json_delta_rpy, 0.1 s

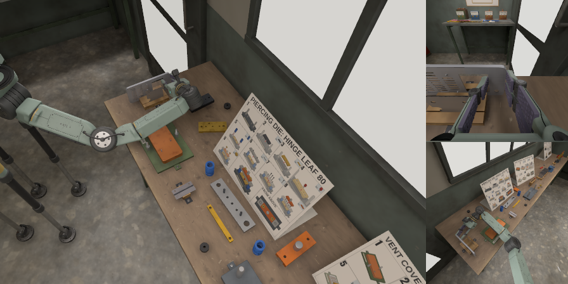R 766 248 892, -46 79 -41, 86 50 0, 33. Base. Camera 921 -778 1892, 3 57 -82, 100 -2 3

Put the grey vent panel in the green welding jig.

{"arm": {"position": {"x": -0.1, "y": 0.0, "z": 4.8}, "grip": 0.20}}
